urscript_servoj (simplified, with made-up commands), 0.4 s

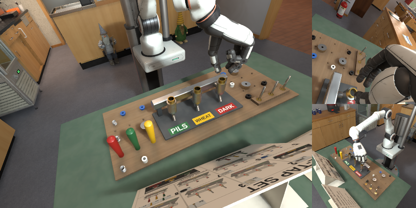R joints 6 21 87 18 81 -117, 647 83 194, 1 2 -100, 29 96 2, 20, tips 21 46 177, 34 88 178, 9 87 178, -14 57 94, -31 55 84. Torso joints 462. Base. Camera 1019 -283 518, -70 16 -70, 36 92 -14
servoj([0.0982, 0.3749, 1.5213, 0.3078, 1.4126, -2.0387])
rq_move(217)
set_thumb([0.021, 0.046, 0.177])
set_index([0.034, 0.088, 0.178])
set_middle([0.009, 0.087, 0.178])
set_ring([-0.014, 0.057, 0.094])
set_little([-0.031, 0.055, 0.084])
set_torso([0.462])
set_base([0.000, 0.000, 0.0000])

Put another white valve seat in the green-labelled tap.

servoj([0.1006, 0.3759, 1.5206, 0.3078, 1.4152, -2.0416])
rq_move(216)
set_little([-0.030, 0.055, 0.085])
set_base([0.000, -0.023, 0.0001])
